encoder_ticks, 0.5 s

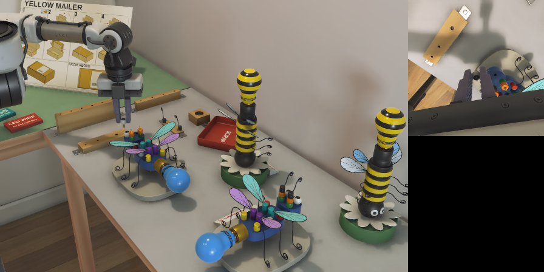R joints -82 90 90 137 -91 -90 72, 560 77 879, -1 0 -100, 80 -61 0, 15. Torso joints 618. Base. Camera 31 -945 1493, 53 68 -51, 79 -62 0
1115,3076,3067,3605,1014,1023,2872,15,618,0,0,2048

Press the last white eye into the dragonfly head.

1200,3083,3066,3590,1008,1033,2900,0,617,0,0,2048
